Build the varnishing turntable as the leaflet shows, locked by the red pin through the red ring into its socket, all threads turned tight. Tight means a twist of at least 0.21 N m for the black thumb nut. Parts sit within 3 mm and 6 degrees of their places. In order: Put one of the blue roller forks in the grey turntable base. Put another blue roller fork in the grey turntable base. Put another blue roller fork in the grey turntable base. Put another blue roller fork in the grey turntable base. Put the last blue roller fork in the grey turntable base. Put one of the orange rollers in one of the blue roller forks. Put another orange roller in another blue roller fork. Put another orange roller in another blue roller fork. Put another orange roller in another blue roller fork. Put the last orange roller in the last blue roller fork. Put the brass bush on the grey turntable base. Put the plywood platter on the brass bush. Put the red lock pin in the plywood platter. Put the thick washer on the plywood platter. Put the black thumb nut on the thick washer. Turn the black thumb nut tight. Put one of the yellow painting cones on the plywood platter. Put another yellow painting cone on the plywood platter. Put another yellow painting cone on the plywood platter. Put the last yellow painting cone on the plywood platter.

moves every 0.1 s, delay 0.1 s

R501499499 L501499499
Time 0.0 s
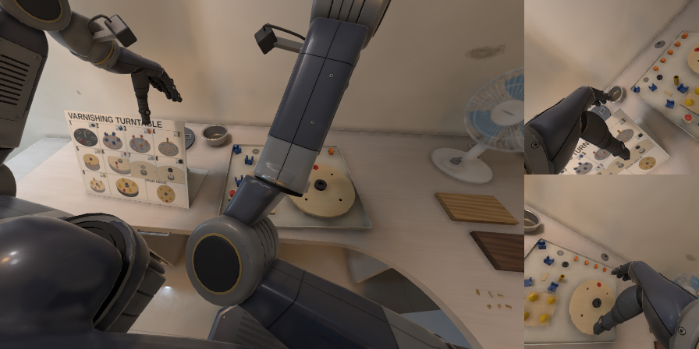C549 R530559343500600500531500595096t515488623i521606624m504606625r487607622l472604602e494558269 L438556356500600500469500405096t515512623i521394624m504394625r487393622l472396602e387554289 E518549

R501498499 L501498499
R501495498e500495500 L501494498e500496500
R500490498e500491500 L501489498e500490500
R500485498e500486500 L501484498e500486500
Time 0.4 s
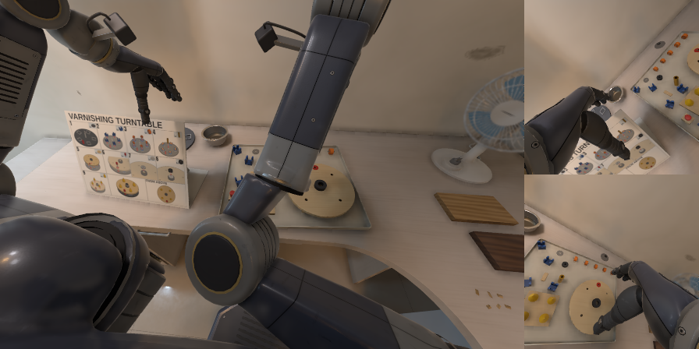C549 R530558343500600500531500595096t515488623i521606624m504606625r487607622l472604602e494557269 L438556356500600500469500405096t515512623i521394624m504394625r487393622l472396602e387553289 E518549

R501481498e501482501 L501481498e500483501
R501477499e501478501 L500476499e501479502
R501475499e501477501 L500475499e501478502
R501477499e501479501 L501477499e500479501
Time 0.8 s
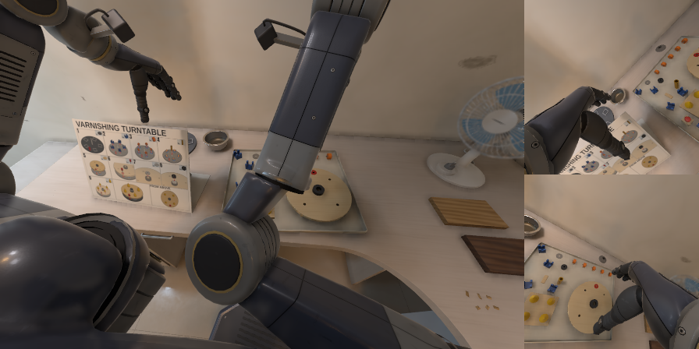C549 R530557343500600500531500595096t515488623i521606624m504606625r487607622l472604602e494557269 L438555356500600500469500405096t515512623i521394624m504394625r487393622l472396602e387553289 E518549

R501477498e501479501 L501477498e500478500
R501479498e500480500 L501479498e500480500
R501480498e500480500 L501480498e500481500
R500481499e500481500 L501481499e500482500
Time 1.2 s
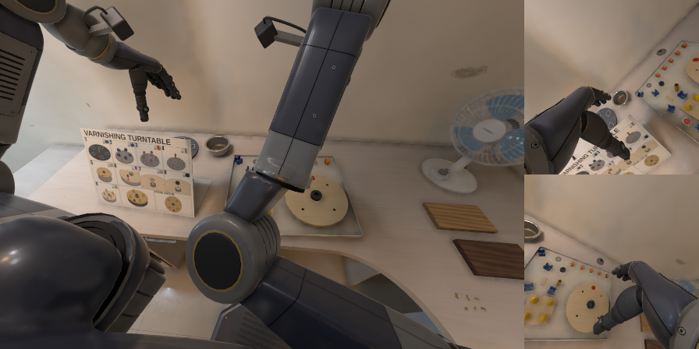C549 R530557343500600500531500595096t515488623i521606624m504606625r487607622l472604602e494556269 L438554356500600500469500405096t515512623i521394624m504394625r487393622l472396602e387552289 E518549

R500481499e500482500 L500481499e500482501
R501479498e500480501 L500479499e500481501
R501478498e500478501 L501477498e500479500
R501478498e500478500 L501477498e500478500
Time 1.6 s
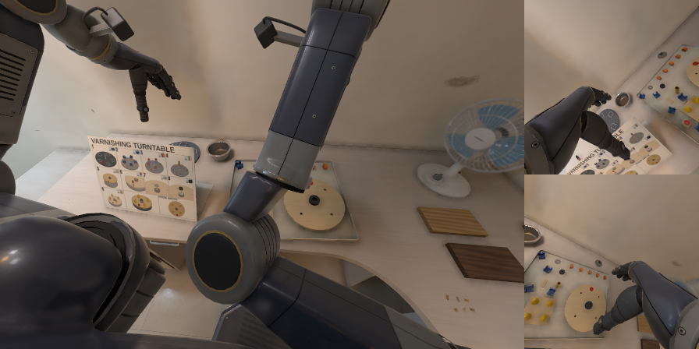C549 R530557343500600500531500595096t515488623i521606624m504606625r487607622l472604602e494557269 L438555356500600500469500405096t515512623i521394624m504394625r487393622l472396602e387553289 E518549

R501477498e500478501 L501477498e500479500
R501477499e501478501 L501477499e500479501
R501478499e500478500 L501478499e500479500
R501480499e500481500 L501480498e500481500
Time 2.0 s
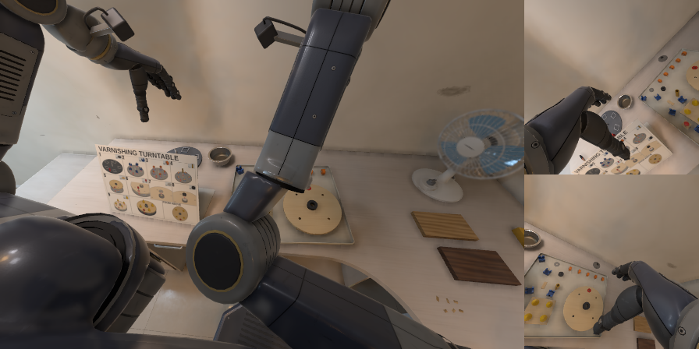C549 R530557343500600500531500595096t515488623i521606624m504606625r487607622l472604602e494557269 L438555356500600500469500405096t515512623i521394624m504394625r487393622l472396602e387553289 E518549

R501480498e500481500 L501480498e500482500
R501482498e500482500 L501481498e500483500
R500483498e500484500 L501482498e500484500
R501484498e500485501 L501484499e500485500
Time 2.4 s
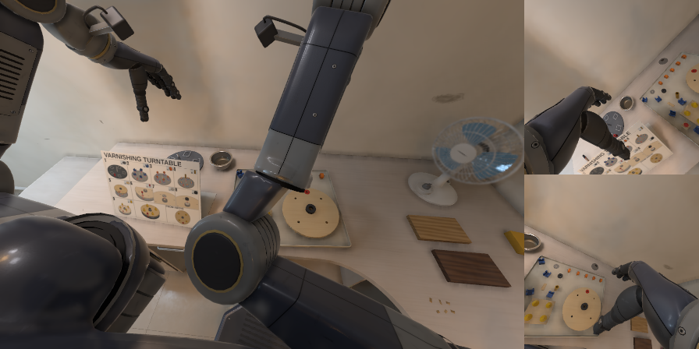C549 R530556343500600500531500595096t515488623i521606624m504606625r487607622l472604602e494556269 L438554356500600500469500405096t515512623i521394624m504394625r487393622l472396602e387552289 E518549

R501483499e500484501 L500482499e500484501
R501480499e500480501 L501479498e500481501
R501478498e500479500 L501478498e500479500
R501480498e500481500 L501481498e500481500
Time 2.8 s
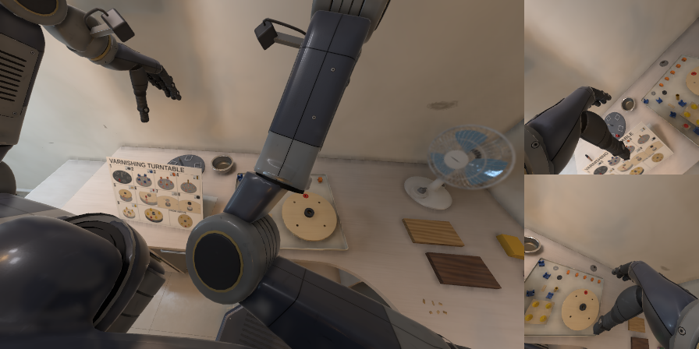C549 R530557343500600500531500595096t515488623i521606624m504606625r487607622l472604602e494557269 L438555356500600500469500405096t515512623i521394624m504394625r487393622l472396602e387553289 E518549

R501485498e499484499 L501485498e499484499
R501490498e499489499 L501489499e499489499
R500495498
L501498498
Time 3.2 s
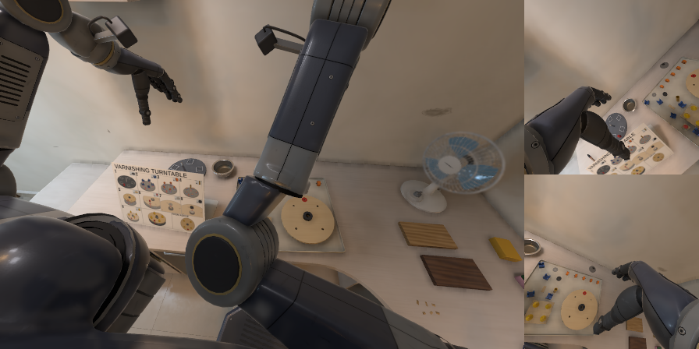C549 R530559343500600500531500595096t515488623i521606624m504606625r487607622l472604602e494558269 L438557356500600500469500405096t515512623i521394624m504394625r487393622l472396602e387554289 E518549

L501498498
hold
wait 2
R501498499501500500500
R502497500502500499500
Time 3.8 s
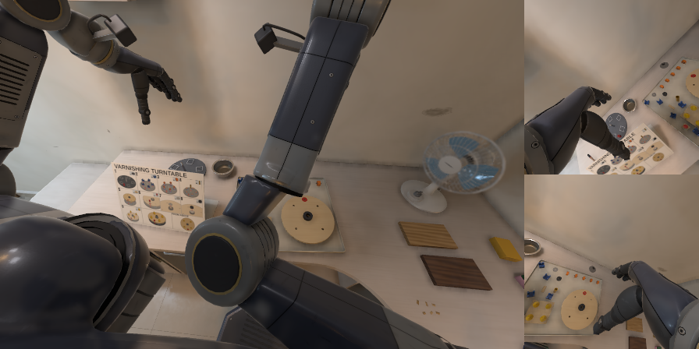C549 R530558343500600500531500595096t515488623i521606624m504606625r487607622l472604602e494558269 L438556356500600500469500405096t515512623i521394624m504394625r487393622l472396602e387554289 E518549

R502495500503499498500
R502493501504499497500e503507505
R503490502505499496500e504509506
R504488503506498494500e503507506
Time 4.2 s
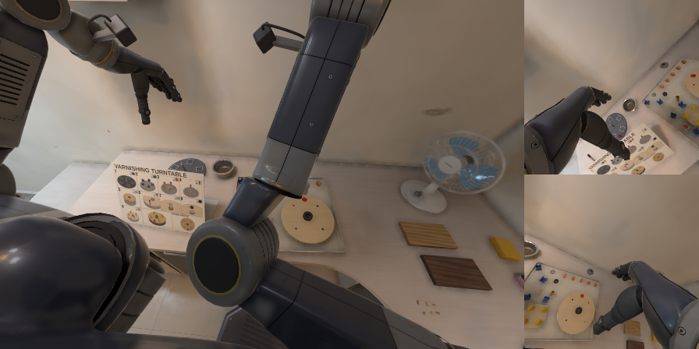C549 R530557344504600505530494595096t515488623i521606624m504606625r487607622l472604602e494561270 L438557356500600500469500405096t515512623i521394624m504394625r487393622l472396602e387554289 E518549

R502486504507498493500e504510505
R501484504508497492500e505512506
R500483504509496491500e507515508
R498482504510496490500e508515509
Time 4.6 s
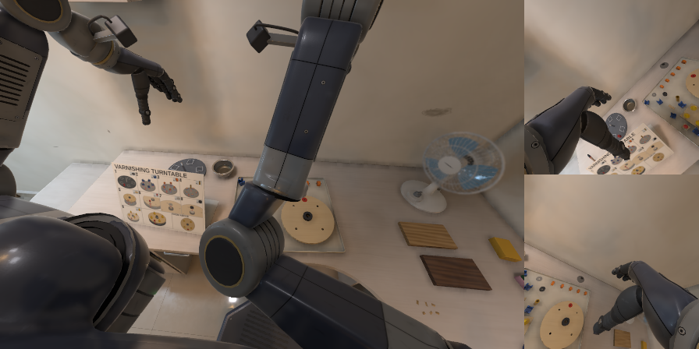C549 R531551347515598516524481595096t515488623i521606624m504606625r487607622l472604602e497566273 L438557356500600500469500405096t515512623i521394624m504394625r487393622l472396602e387554288 E518549

R495481504510495489500e509517509
R492479503511494487500e509516508
R488480502511493486500e510519507
R483481501511492484500e512520508
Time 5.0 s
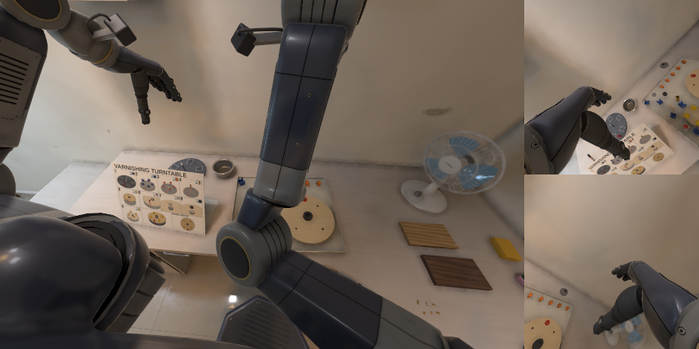C549 R529541350530590532512463592096t515488623i521606624m504606625r487607622l472604602e500573276 L438556356500600500469500405096t515512623i521394624m504394625r487393622l472396602e387553288 E518549

R478483501511490483500e513520508
R475486500511489482500e516522509
R476486501512490484500e521521512
R485485504513491490500e529515519
